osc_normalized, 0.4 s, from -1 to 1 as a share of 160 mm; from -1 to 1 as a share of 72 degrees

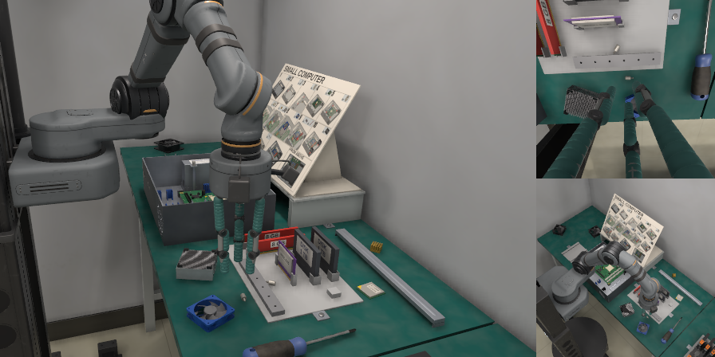R 327 -360 77, 0 1 -100, 64 -77 0, 34. Base. Camera 104 -1002 491, 37 86 -35, 93 -37 5

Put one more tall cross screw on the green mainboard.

[-0.008, -0.037, -0.177, -0.001, -0.006, -0.157, 0.46, 0.000, 0.000, 0.000]
